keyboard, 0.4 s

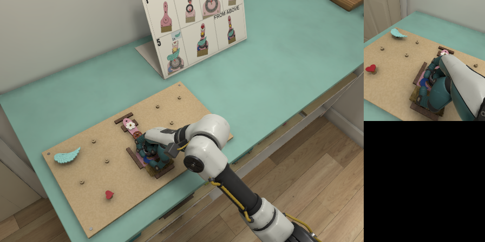R -32 656 301, -32 89 -31, -69 0 72, 11, tips 16 29 106, 19 64 109, 6 45 63, -10 43 56, -22 41 51. Base. Camera 670, 8 83 55, 100 -10 0

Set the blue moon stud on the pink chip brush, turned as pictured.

> d1 q2 z2 thumb 0 -8 4 index -1 12 5
